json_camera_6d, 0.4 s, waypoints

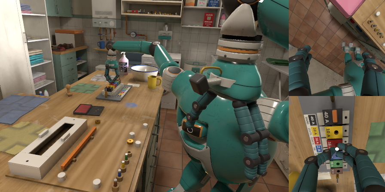R -225 -108 1323, -5 93 37, -98 -11 16, 1, tips 0 -11 145, 12 10 147, -12 4 145. L 131 81 340, -5 93 36, -46 -35 82, 126, tips 0 75 145, 12 -74 147, -12 -74 147. Base. Camera 485, 5 -93 -36
{"right": {"position": [-0.225, -0.108, 1.323], "rotation": [-0.187, 0.354, -0.917, -0.981, -0.113, 0.156], "gripper": 0.001, "thumb": [0.000, -0.011, 0.145], "index": [0.012, 0.010, 0.147], "middle": [-0.012, 0.004, 0.145]}, "left": {"position": [0.131, 0.081, 0.340], "rotation": [-0.887, 0.126, -0.444, -0.459, -0.346, 0.819], "gripper": 0.126, "thumb": [0.000, 0.075, 0.145], "index": [0.012, -0.074, 0.147], "middle": [-0.012, -0.074, 0.147]}, "base": [0.000, 0.000, 0.000]}

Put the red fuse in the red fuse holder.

{"right": {"position": [-0.225, -0.100, 1.326], "rotation": [-0.186, 0.353, -0.917, -0.981, -0.113, 0.156], "gripper": 0.001, "thumb": [0.000, -0.007, 0.144], "index": [0.012, 0.005, 0.145], "middle": [-0.012, 0.004, 0.145]}, "left": {"position": [0.131, 0.081, 0.340], "rotation": [-0.887, 0.126, -0.444, -0.459, -0.346, 0.819], "gripper": 0.126, "thumb": [0.000, 0.075, 0.145], "index": [0.012, -0.074, 0.147], "middle": [-0.012, -0.074, 0.147]}, "base": [0.000, 0.000, 0.000]}
